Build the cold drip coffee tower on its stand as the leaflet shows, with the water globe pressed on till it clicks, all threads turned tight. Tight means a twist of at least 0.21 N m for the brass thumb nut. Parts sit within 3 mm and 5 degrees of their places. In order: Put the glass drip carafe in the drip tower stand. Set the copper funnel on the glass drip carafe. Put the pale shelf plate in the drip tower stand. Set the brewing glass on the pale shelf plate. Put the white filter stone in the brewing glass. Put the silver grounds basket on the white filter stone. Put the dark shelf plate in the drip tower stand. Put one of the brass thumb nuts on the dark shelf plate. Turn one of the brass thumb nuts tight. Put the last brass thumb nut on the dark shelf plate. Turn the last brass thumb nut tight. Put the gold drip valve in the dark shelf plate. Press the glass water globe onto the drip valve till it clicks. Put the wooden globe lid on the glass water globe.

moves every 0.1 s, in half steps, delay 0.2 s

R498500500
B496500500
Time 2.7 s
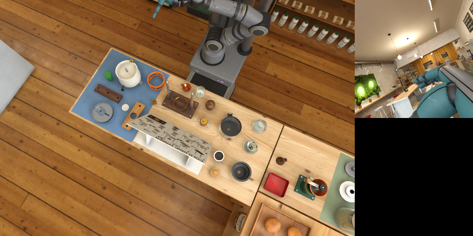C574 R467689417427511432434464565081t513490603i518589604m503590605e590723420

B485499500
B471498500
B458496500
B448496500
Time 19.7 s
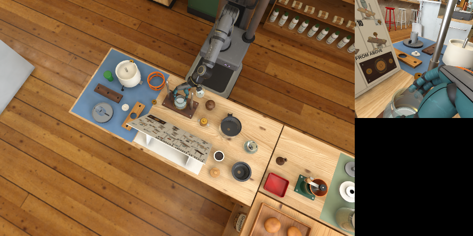C574 R499811365487581442402500522041t513512604i518566605m503565605e563751456

R498500500t500505500i500497500m500498500
Rt500499500i500501500m500501500
Rt500499500
Rt500499500i500502500m500502500
R500496502t500498500i500502500m500503500
R503480515t500495500i500506500m500506500
R508462532t500490500i500510500m500511500
R515456552502498500500i500510500m500510500
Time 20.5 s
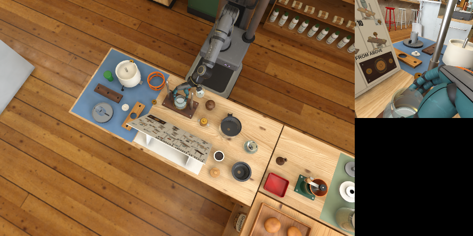C574 R499811365487581443402500522048t513508604i518569605m503569605e563751456

R521462569504496499500
R533488586509494498500
R544512600513492496500
R552532610517490497500
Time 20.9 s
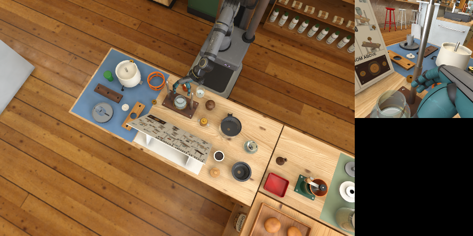C574 R502805374487581443402499521067t513500605i518579606m503579605e564748464

R552540612519490497500
R546540600517490497500
R538534580513492496500
R523522551
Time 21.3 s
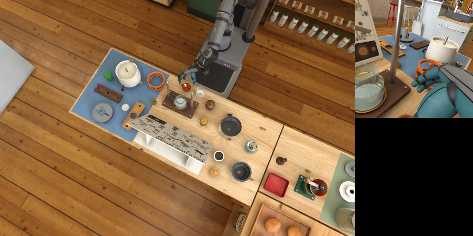C574 R510810391491586449401499516068t513499604i518579606m503579605e565745481

R511512527
hold
hold
hold
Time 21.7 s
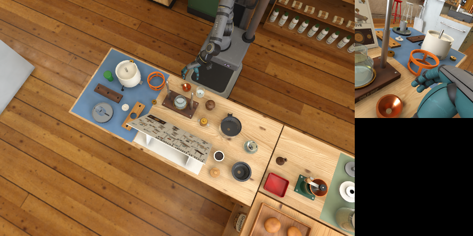C574 R514813400494588453401500513068t513499604i518579606m503579605e566745490

hold
R488518490
R475540479
R469562470
R470574464
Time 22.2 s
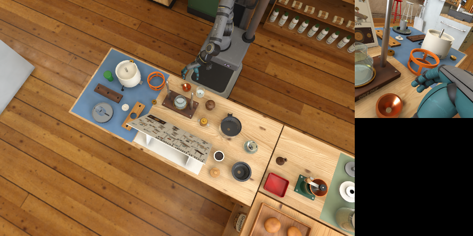C574 R514815399494588453401500513068t513499604i518579606m503579605e566745490

R480572464
R488562469
R494540478
hold
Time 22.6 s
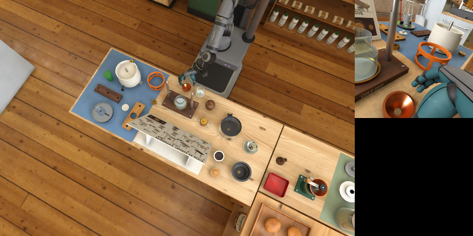C574 R509826394494588453401500513068t513499604i518579606m503579605e565745478

R499508496
hold
hold
hold
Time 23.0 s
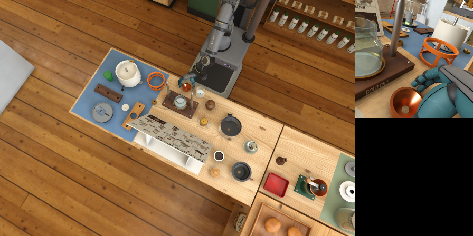C574 R509829392494588453401500513068t513499604i518579606m503579605e564746472

Rt500505500i500496500m500495500
hold
Rt500505500i500496500m500495500
Rt499505500i500496500m500495500
Rt499505500i500496500m500495500
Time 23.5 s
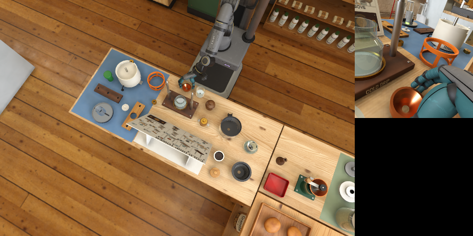C574 R509830392494588453401500513061t513503604i518576606m503575605e564746472

Rt500505500i500496500m500495500
Rt500504500i500496500m500495500
Rt500504500i500496500m500498500
Rt500499500i500496500m500501500
Rt500504500i500499500m500499500
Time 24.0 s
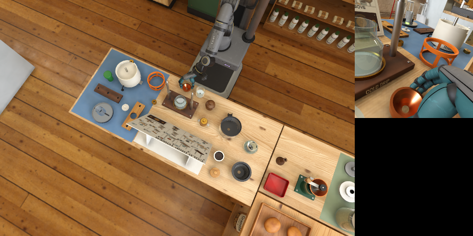C574 R509830392494588453401500513050t513507605i518571606m503569605e564746472

Rt500509499i500496499m500496499
Rt501514499i500494499m500495499
R498488500
R498468500t501514499i499492500m500494499
R498440498
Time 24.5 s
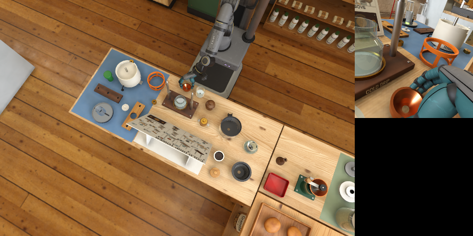C574 R509830392494588453401500513048t513509604i518570605m503569605e564746472

R498414491500498500500
R493398482
R488390469502496500500
R480396455500494500500
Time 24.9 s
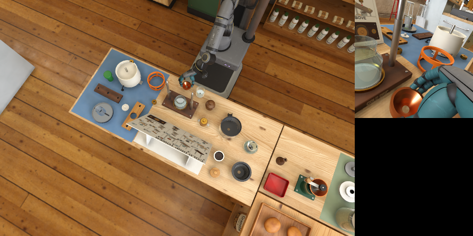C574 R509820391494588453401500513048t513509605i517570605m503569605e565745476

R474410442500490500500
R471436439500490500500
R470462441500488500500
R474484454
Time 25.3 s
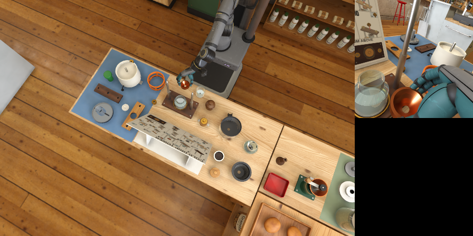C574 R506804384496588453400500509048t513509605i517570605m503569605e565745477

hold
hold
hold
hold
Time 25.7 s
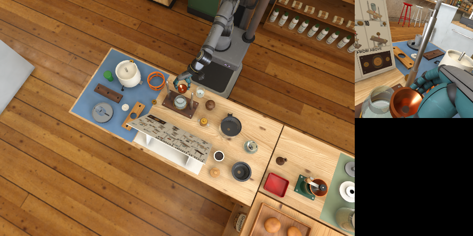C574 R502801377498588453400500505048t513509605i517570605m503569605e563746470

R494502478
R488506457
R483510438500498500500t500513498i500492499m501494499e496520436
R482512433
R485516448
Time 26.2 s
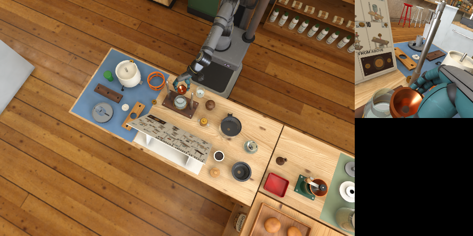C574 R502801374498588453400500505048t513509605i517570605m503569605e563747467

R490522468500500502500
R495528485
R497530495
R498524500
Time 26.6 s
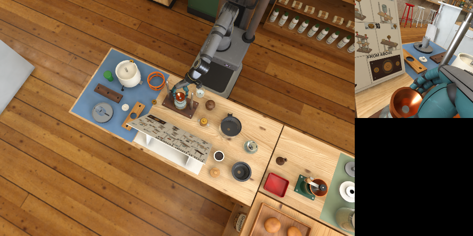C574 R499804365498588453400500504048t512509604i518569605m503569605e562750457

hold
hold
hold
hold
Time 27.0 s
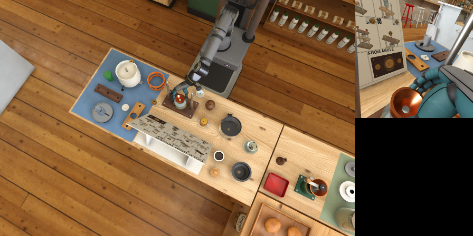C574 R499808365497588453400499504048t512509604i518569605m503569605e562751456

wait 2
Rt500510500i500494500m500496500
Rt500503500i500498500m500499500
R498500500t500499500i500501500m500501500
Rt500499500i500501500m500501500
Rt500498500i500502500m500502500
R500496502t500498500i500502500m500503500
R500478512t500494500i500505500m500506500
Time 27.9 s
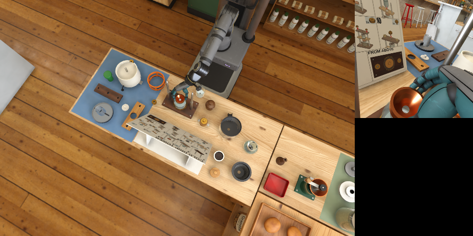C574 R499808365497588453400499504051t513507604i518571605m503570605e562751456

R503458525500498500500t500490500i500510500m500510500
R513442539500492502500t500491500i500510500m500510500
R526434548501484504500
R543438555502472509500
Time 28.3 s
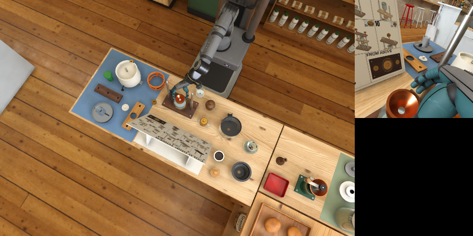C574 R499804367498588453400499504066t512500604i518578605m503578606e562750458

R552446561504464511500
R553450573506460513500
R549450585505456515500
R543452596505456515500
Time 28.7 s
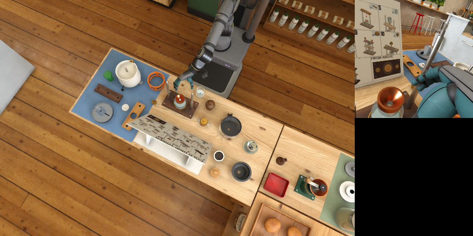C574 R506794376500589454401494489074t512496604i518583605m503583605e564746471

R537456605506456513500
R535464604506456513500
R532470600506456513500e485538632
R526478586504462511500
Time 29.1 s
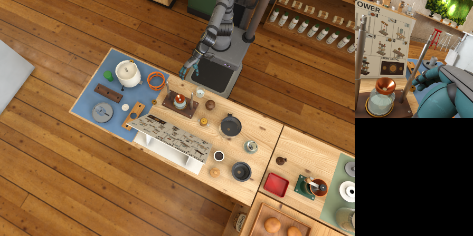C574 R513787391503590457407487465075t512496604i518583605m503583605e565746493

R520484567504470509500
R512490543503480505500
hold
hold
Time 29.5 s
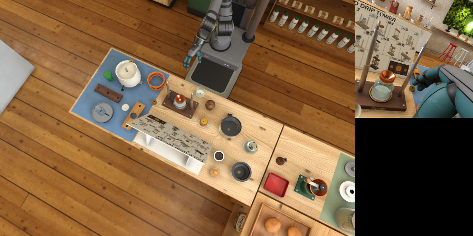C574 R518783405506591459417481447075t512496604i518583605m503583605e563752512

hold
hold
hold
B504496500
B511489500
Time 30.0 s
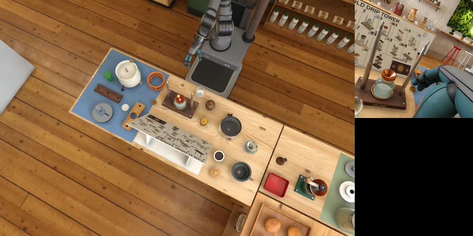C574 R519783407507592460419482444075t512496604i518583605m503583605e562754515

B519480500
B526472500
B533465500
B538460499
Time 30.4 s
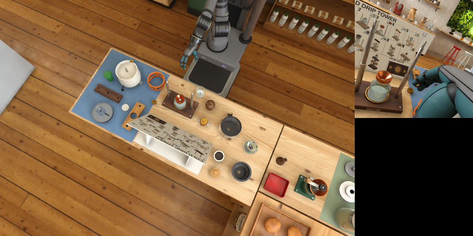C574 R511782405506592460419481444075t512496604i518583605m503583605e557753513

B542456499
B545453500
B547451500
B546451500
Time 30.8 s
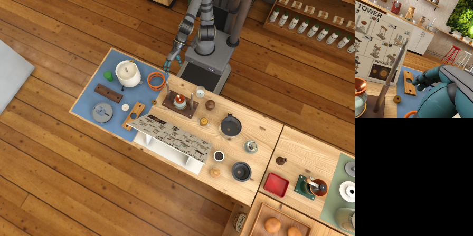C574 R488782398506592460419482444075t512496604i518583605m503583605e535754507

B545453500
B542456500
B538460499
B532466499
